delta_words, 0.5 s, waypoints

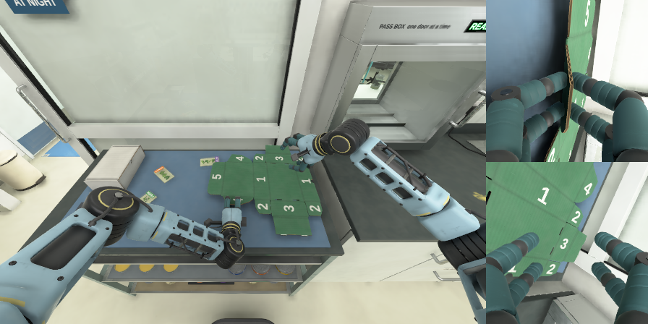R 169 422 454, -34 77 55, -40 -64 65, 55, tips 19 -36 131, 19 36 131, -19 36 131, -19 -36 131. L -38 601 381, 0 34 94, 0 -94 34, 0, tips 19 8 126, 19 -6 126, -19 -8 127, -19 5 126. Base. Head 0 45. Camera 1528, 0 71 71, 100 0 0

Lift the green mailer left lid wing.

R right 1 down 1 near 1 open 1t500500500i500500500m500500500r500499500 L left 1 up 1 near 1 tipaway 0t500490495i500518489m500523485r500481489 B500500500 E500500
